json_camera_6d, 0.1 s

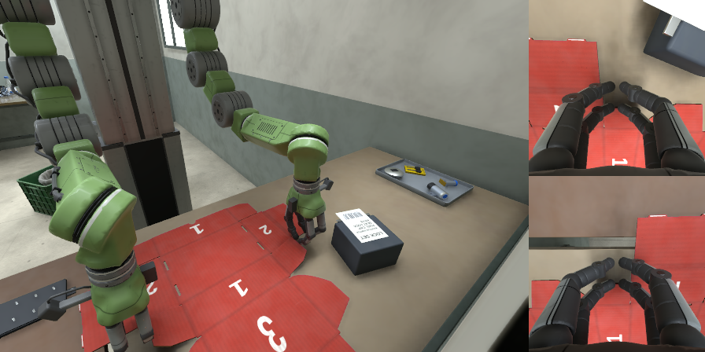R -228 271 422, -7 89 46, -59 -40 70, 5, tips 18 -10 147, 18 10 147, -18 10 147, -18 -11 147. L 103 152 634, 5 85 53, 59 40 -70, 5, tips 18 10 147, 18 -10 147, -18 -10 147, -18 9 147. Base. Camera 488, 1 -87 -50
{"right": {"position": [-0.228, 0.271, 0.422], "rotation": [-0.805, 0.222, -0.550, -0.589, -0.404, 0.700], "gripper": 0.005, "thumb": [0.018, -0.010, 0.147], "index": [0.018, 0.010, 0.147], "middle": [-0.018, 0.010, 0.147], "ring": [-0.018, -0.011, 0.147]}, "left": {"position": [0.103, 0.152, 0.634], "rotation": [0.805, -0.349, 0.479, 0.591, 0.403, -0.699], "gripper": 0.005, "thumb": [0.018, 0.010, 0.147], "index": [0.018, -0.010, 0.147], "middle": [-0.018, -0.010, 0.147], "ring": [-0.018, 0.009, 0.147]}, "base": [0.000, 0.000, 0.000]}

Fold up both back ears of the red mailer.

{"right": {"position": [-0.209, 0.244, 0.423], "rotation": [-0.808, 0.261, -0.529, -0.589, -0.403, 0.701], "gripper": 0.005, "thumb": [0.018, -0.011, 0.147], "index": [0.018, 0.011, 0.146], "middle": [-0.018, 0.013, 0.148], "ring": [-0.018, -0.013, 0.147]}, "left": {"position": [0.084, 0.137, 0.610], "rotation": [0.807, -0.312, 0.502, 0.591, 0.405, -0.698], "gripper": 0.005, "thumb": [0.018, 0.011, 0.146], "index": [0.018, -0.010, 0.147], "middle": [-0.018, -0.012, 0.148], "ring": [-0.018, 0.012, 0.147]}, "base": [0.000, 0.000, 0.000]}
